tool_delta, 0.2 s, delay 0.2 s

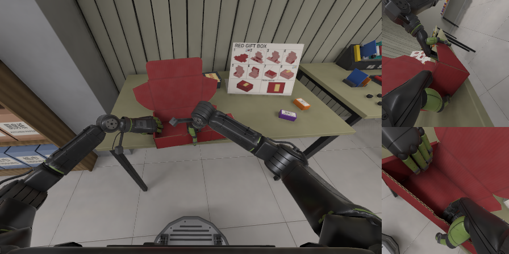R 9 532 393, 5 97 -23, -26 23 94, 38, tips 15 15 125, 21 67 124, 4 70 124, -12 68 121, -27 71 109. L -178 531 430, 10 89 45, -98 18 -13, 5, tips 18 -44 121, 21 -64 124, 4 -65 125, -12 -65 122, -27 -79 109. Base. Head 0 49. Camera 1333, 0 75 66, 100 0 0

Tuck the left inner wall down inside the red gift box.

R498501512502499501504t501502500i500505502m500504502r500501500l500500500 L508501507501496504508t500505500i500495500m500495500r500495500l500495500 B500500500 E501500
